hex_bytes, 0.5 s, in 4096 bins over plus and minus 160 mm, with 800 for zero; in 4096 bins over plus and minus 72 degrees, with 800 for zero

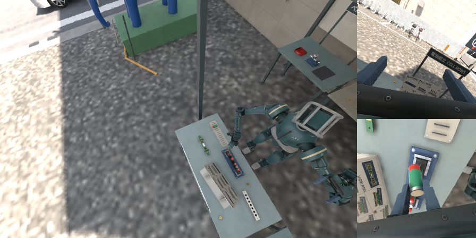R 362 1566 416, -12 96 -26, 66 27 70, 25. L 751 1097 -1, -89 7 -44, -44 -28 85, 110. Base. Camera 1743, -11 89 44, 99 12 0

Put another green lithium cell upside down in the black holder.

4A75F592577F6AC9D1DA8800800800800800800000800800800
